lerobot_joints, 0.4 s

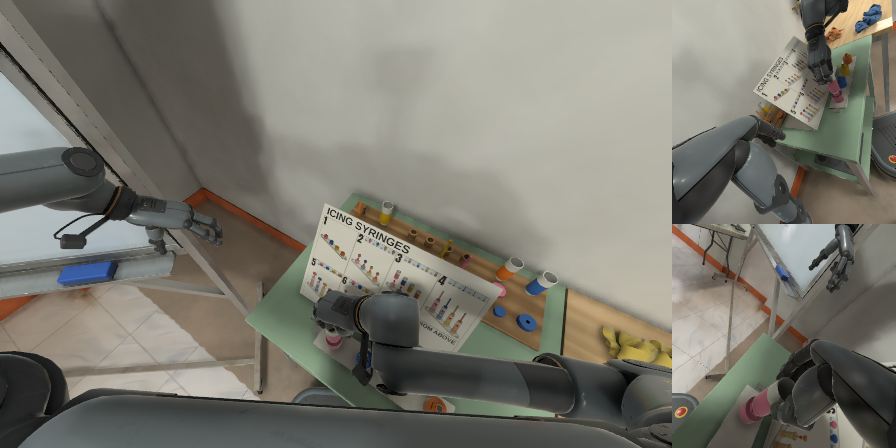R joints 18 48 -76 140 10 -62 31, 289 19 142, -1 0 -100, 50 86 -1, 28, tips 16 24 124, 25 68 125, 6 68 125, -13 42 57. L joints 61 112 -80 122 137 -45 -70, 419 349 254, 0 0 -100, -34 94 0, 96, tips 17 12 122, 29 -106 123, 6 -107 125, -13 -40 66. Torso joints 777. Base. Camera 125 3 725, 61 3 -79, 5 -100 0
{"right_j1.pos": 17.7, "right_j2.pos": 48.3, "right_j3.pos": -75.9, "right_j4.pos": 139.7, "right_j5.pos": 9.5, "right_j6.pos": -61.6, "right_j7.pos": 31.4, "right_grip.pos": 29, "right_thumb_x.pos": 16.1, "right_thumb_y.pos": 23.9, "right_thumb_z.pos": 123.6, "right_index_x.pos": 25.4, "right_index_y.pos": 68.0, "right_index_z.pos": 124.9, "right_middle_x.pos": 5.6, "right_middle_y.pos": 68.0, "right_middle_z.pos": 124.7, "right_ring_x.pos": -13.5, "right_ring_y.pos": 41.9, "right_ring_z.pos": 57.2, "left_j1.pos": 61.1, "left_j2.pos": 111.9, "left_j3.pos": -79.6, "left_j4.pos": 121.9, "left_j5.pos": 137.1, "left_j6.pos": -45.4, "left_j7.pos": -69.9, "left_grip.pos": 100, "left_thumb_x.pos": 16.8, "left_thumb_y.pos": 12.5, "left_thumb_z.pos": 121.9, "left_index_x.pos": 29.0, "left_index_y.pos": -105.8, "left_index_z.pos": 123.5, "left_middle_x.pos": 5.6, "left_middle_y.pos": -107.1, "left_middle_z.pos": 124.7, "left_ring_x.pos": -13.1, "left_ring_y.pos": -40.0, "left_ring_z.pos": 66.4, "t1.pos": 777.3, "forward.pos": 0.0, "left.pos": 0.0, "turn_left.pos": 0.0}

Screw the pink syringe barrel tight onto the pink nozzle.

{"right_j1.pos": 0.6, "right_j2.pos": 27.4, "right_j3.pos": -76.9, "right_j4.pos": 130.7, "right_j5.pos": -27.8, "right_j6.pos": -89.7, "right_j7.pos": 65.1, "right_grip.pos": 13, "right_thumb_x.pos": 20.1, "right_thumb_y.pos": 44.9, "right_thumb_z.pos": 118.6, "right_index_x.pos": 24.5, "right_index_y.pos": 56.5, "right_index_z.pos": 122.0, "right_middle_x.pos": 5.6, "right_middle_y.pos": 58.2, "right_middle_z.pos": 121.7, "right_ring_x.pos": -13.5, "right_ring_y.pos": 42.9, "right_ring_z.pos": 56.2, "left_j1.pos": 61.2, "left_j2.pos": 112.0, "left_j3.pos": -79.5, "left_j4.pos": 121.9, "left_j5.pos": 137.1, "left_j6.pos": -45.6, "left_j7.pos": -69.8, "left_grip.pos": 100, "left_thumb_x.pos": 16.9, "left_thumb_y.pos": 12.8, "left_thumb_z.pos": 122.4, "left_index_x.pos": 28.9, "left_index_y.pos": -106.2, "left_index_z.pos": 123.9, "left_middle_x.pos": 5.6, "left_middle_y.pos": -107.3, "left_middle_z.pos": 124.7, "left_ring_x.pos": -13.3, "left_ring_y.pos": -40.3, "left_ring_z.pos": 66.0, "t1.pos": 775.8, "forward.pos": 0.0, "left.pos": 0.0, "turn_left.pos": 0.0}
